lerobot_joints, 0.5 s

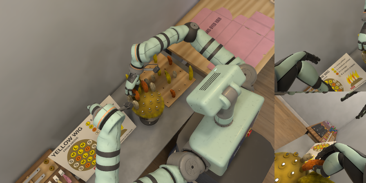R joints 107 36 -56 90 132 -86 20, 445 85 383, -5 0 -100, 7 100 0, 12, tips 13 28 104, 20 53 105, 5 53 105. L joints 132 92 -66 108 146 -125 92, 419 276 540, 0 0 -100, -100 0 0, 81, tips 13 10 103, 18 -89 104, 3 -90 105. Torso joints 189. Base. Camera 93 340 1302, 34 -26 -91, -78 -61 -12
{"right_j1.pos": 107.0, "right_j2.pos": 36.0, "right_j3.pos": -56.2, "right_j4.pos": 90.1, "right_j5.pos": 131.9, "right_j6.pos": -86.0, "right_j7.pos": 20.3, "right_grip.pos": 15, "right_thumb_x.pos": 12.8, "right_thumb_y.pos": 27.9, "right_thumb_z.pos": 103.7, "right_index_x.pos": 20.3, "right_index_y.pos": 52.6, "right_index_z.pos": 104.9, "right_middle_x.pos": 4.9, "right_middle_y.pos": 53.2, "right_middle_z.pos": 104.6, "left_j1.pos": 131.6, "left_j2.pos": 92.1, "left_j3.pos": -65.6, "left_j4.pos": 108.3, "left_j5.pos": 146.5, "left_j6.pos": -124.5, "left_j7.pos": 92.2, "left_grip.pos": 100, "left_thumb_x.pos": 12.7, "left_thumb_y.pos": 10.3, "left_thumb_z.pos": 103.3, "left_index_x.pos": 17.8, "left_index_y.pos": -89.0, "left_index_z.pos": 104.3, "left_middle_x.pos": 3.4, "left_middle_y.pos": -89.5, "left_middle_z.pos": 105.2, "t1.pos": 189.4, "forward.pos": 0.0, "left.pos": 0.0, "turn_left.pos": 0.0}

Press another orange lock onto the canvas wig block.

{"right_j1.pos": 105.9, "right_j2.pos": 36.0, "right_j3.pos": -57.0, "right_j4.pos": 91.5, "right_j5.pos": 130.0, "right_j6.pos": -84.8, "right_j7.pos": 21.1, "right_grip.pos": 0, "right_thumb_x.pos": 15.8, "right_thumb_y.pos": 49.0, "right_thumb_z.pos": 94.7, "right_index_x.pos": 18.3, "right_index_y.pos": 41.6, "right_index_z.pos": 101.1, "right_middle_x.pos": 4.9, "right_middle_y.pos": 43.2, "right_middle_z.pos": 100.6, "left_j1.pos": 131.6, "left_j2.pos": 92.1, "left_j3.pos": -65.6, "left_j4.pos": 108.3, "left_j5.pos": 146.5, "left_j6.pos": -124.5, "left_j7.pos": 92.2, "left_grip.pos": 100, "left_thumb_x.pos": 12.7, "left_thumb_y.pos": 10.3, "left_thumb_z.pos": 103.3, "left_index_x.pos": 17.8, "left_index_y.pos": -89.0, "left_index_z.pos": 104.3, "left_middle_x.pos": 3.4, "left_middle_y.pos": -89.5, "left_middle_z.pos": 105.2, "t1.pos": 189.4, "forward.pos": 0.0, "left.pos": 0.0, "turn_left.pos": 0.0}
